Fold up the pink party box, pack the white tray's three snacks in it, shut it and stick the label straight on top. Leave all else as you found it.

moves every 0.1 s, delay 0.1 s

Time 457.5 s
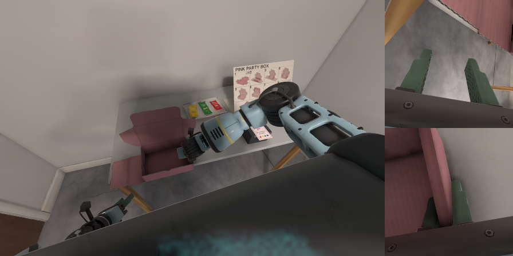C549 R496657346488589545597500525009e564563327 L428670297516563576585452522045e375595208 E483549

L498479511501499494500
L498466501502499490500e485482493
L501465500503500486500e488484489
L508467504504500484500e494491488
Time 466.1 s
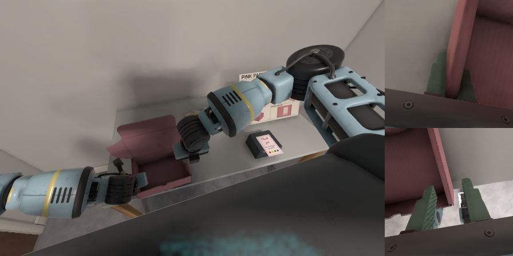C549 R499624318494598519596500529035e572541324 L441653309485588545595500532009e386567261 E483549

B531495501
L500499497501500500500 B515498500
hold
hold
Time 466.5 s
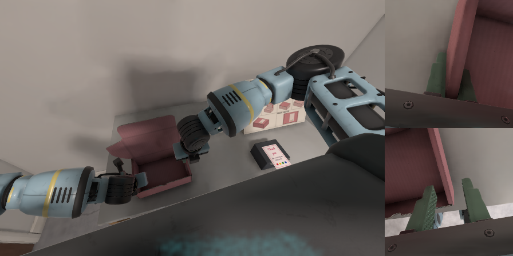C549 R499624318494598519596501529035e571541326 L441653308485588545595500532009e385567264 E483549

hold
hold
hold
hold
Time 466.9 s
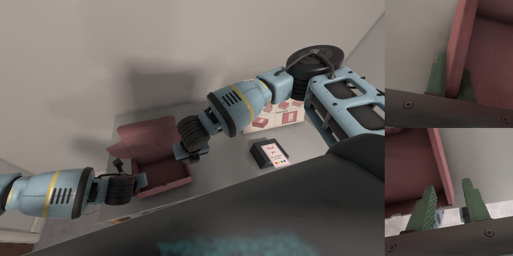C549 R499624318494598519596500529035e571541327 L441653309485588546595500532009e385567264 E483549

hold
hold
hold
R515503520501500500500 L500506500
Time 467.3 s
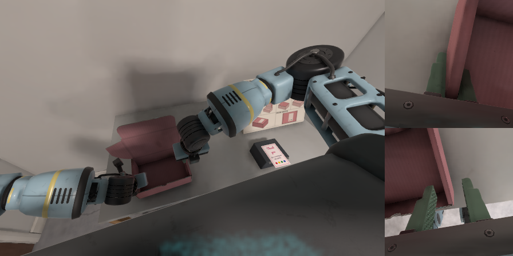C549 R499624318494598519596500529035e571541327 L441652309485588546595500532009e385567265 E483549

R530506539502499501500 L500512500
R537509548503498502500e544501492 L501513500
R537510547505498502500e539501490 L501509500500500500526
R535511547506498502500e535503490
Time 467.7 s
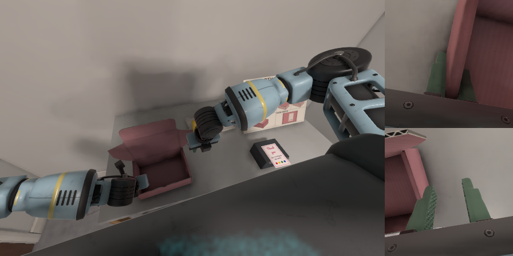C549 R511627334492597523595501531035e583541325 L441656309484588546595500532009e386569265 E483549

R534512548507498502500e532505489 L499499498
R532512549507498502500e526506490 L501482492
R531509550507498502506e520504491 L502462489501501501500
R530512550506497502500e515506493 L503456487499509500500
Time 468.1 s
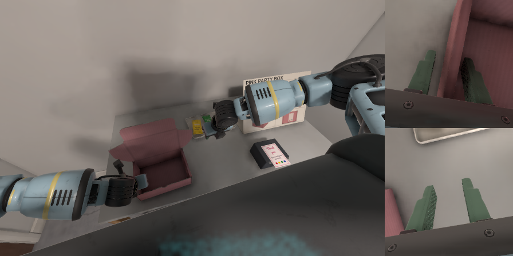C549 R525631355488594532594501534035e597543320 L441651307485588545595500532035e385568264 E483549

R529513551505498502507e509508496 L502459488496518500500
R526512552504499501500e501508500 L501461489494524501500
R524512553502499500507e493509503 L499463490494527501500
R523513553501500500500e487512506 L497464490494527500500
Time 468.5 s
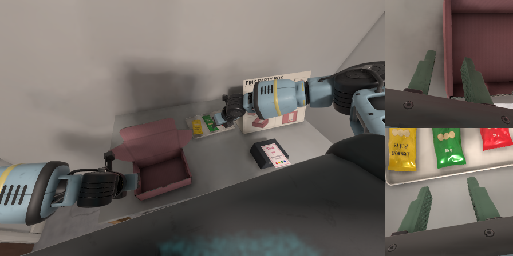C549 R538637377486592537593500536054e601546319 L442633302497590543600502504035e378553261 E483549

R522512553501500501509e482516507 L496464490493527500503
R520514548e479521507 L494468491493525501500
R517512546e476524507 L492469494495523501500
R513512532 L488473494495523500500
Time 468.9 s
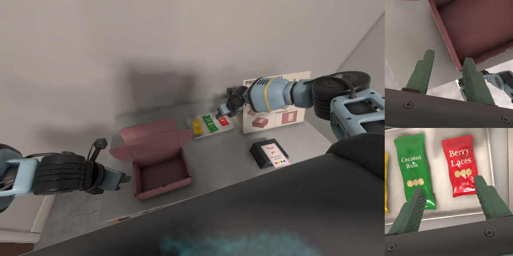C549 R549643402485591538593500537063e591556322 L440617298513594532592500462038e371532249 E483549

R505505515 L482473495494524501500
L478473499494525501500e490490473
L474480502494526500500e489505476
L471487507494526500500e494508488
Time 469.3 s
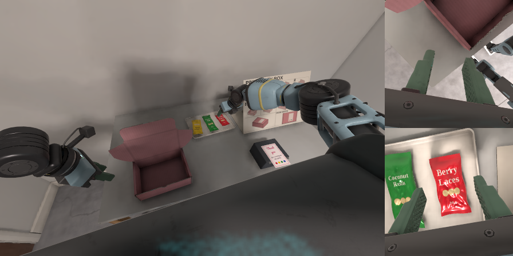C549 R550644406485591538593500537063e588559323 L432607297521596519576497435038e367527241 E483549

L469494515493527501500
R500500501 L471498522494527501503
L475502528494527501500
L480504527494524501500
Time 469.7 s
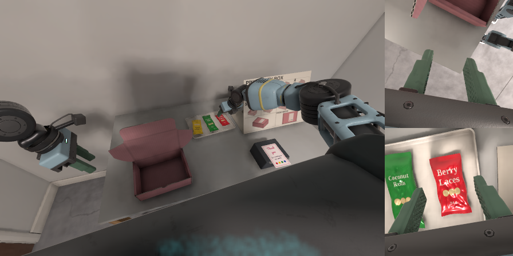C549 R550644405485591538593500536063e589558323 L420604304525597501545489411041e367530239 E483549

L490502516497515501500
L497500505
hold
hold
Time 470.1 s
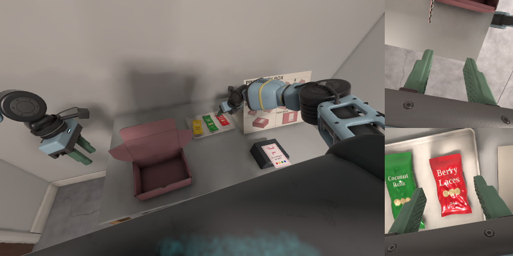C549 R550644405485591538593500536063e588558323 L416604310524597493528486405041e370531247 E483549

hold
hold
hold
hold
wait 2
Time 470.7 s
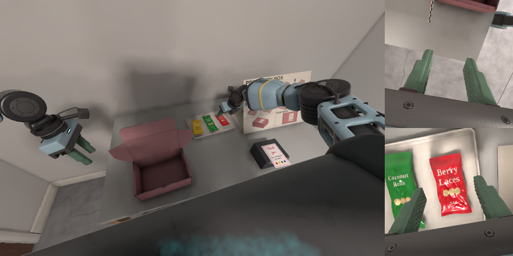C549 R550644405485591538593500536063e589558323 L416605310524597493528486405041e370531247 E483549

R500499500
L500499500
hold
hold
hold
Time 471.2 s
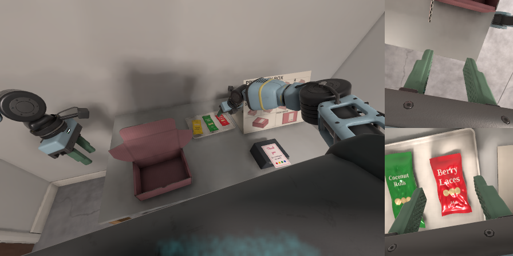C549 R550644405485591538593500536063e589558323 L416604310524597493529486405041e370531247 E483549

R499516501500502500500
R498530502500503500500
R498530501
R499519501500501500497
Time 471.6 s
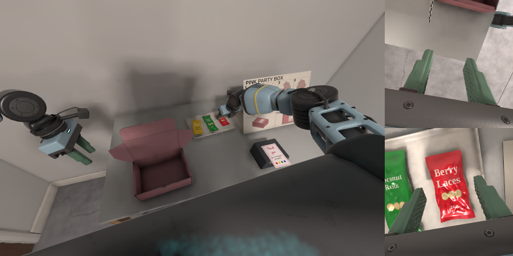C549 R550652405486591538594500534063e585563323 L416604309524597493529486405041e370531247 E483549

R500510500500500500496
R500504500500500500497 L500500500
R500501500
R500501500500500500497
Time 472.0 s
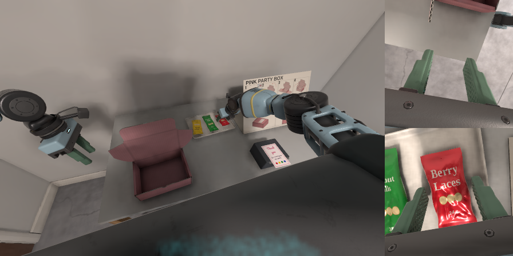C549 R549655406486591538594500534058e582567322 L416604310524597493529486405041e370531247 E483549

hold
R500499500500500500497
hold
R500500500500500500497
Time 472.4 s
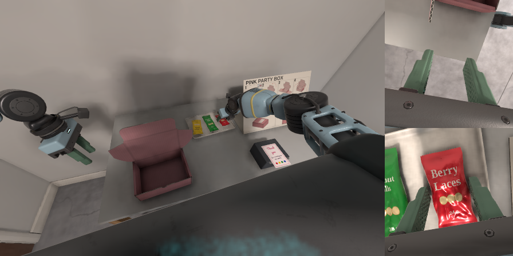C549 R550655406486591538594500534052e582567322 L416604310524597493529486405041e370531247 E483549

hold
R500501500500500500497
hold
R500496499
R499473497500500500497
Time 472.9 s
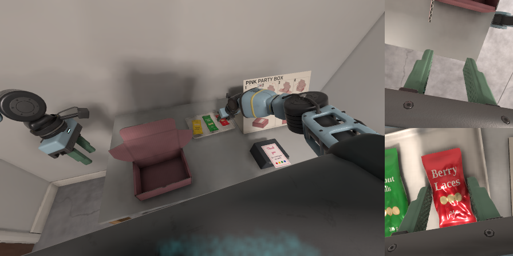C549 R550655406486591538594500534048e582567322 L416604310524597493529486405041e370531247 E483549

R497447495e524457502
R494435488e527448499
R490439477
R485448465
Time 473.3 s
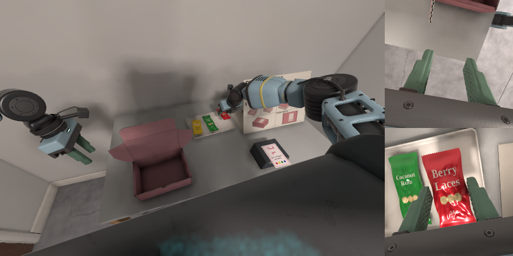C549 R548637403486591539594500534046e591552323 L416604310524597493529486405041e370531247 E483549

R481457456499501500500
R477472447
R474483442e512482492
R473494439500500499500e505489496
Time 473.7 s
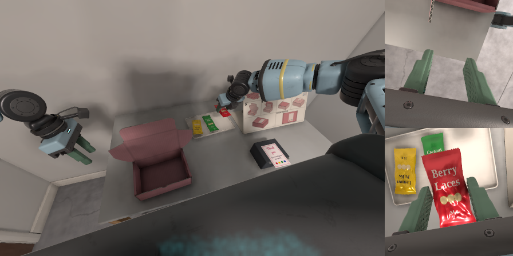C549 R540619385486591538594500533046e602539318 L416604310524597493529486405041e370531247 E483549

R472500439e498494500
R471507440e493500504
R470508441e486503507
R468510442499501500500e478506511
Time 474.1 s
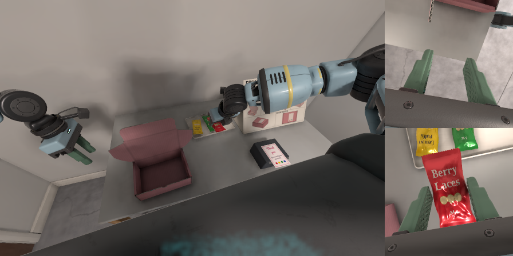C549 R528618359487591539594499533046e602536318 L416604310524597493529486405041e370531247 E483549

R465509445e468507514
R460509448e457509517
R455507452500500500500e448510516
R449505459e439511514
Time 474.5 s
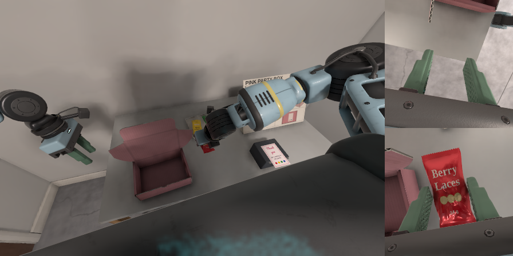C549 R512623336487591538595500532046e588539324 L416605310524597493529486405041e370531248 E483549

R444504467e434511509
R441510473e432516503
R440513479e434518496
R442523482e438524491
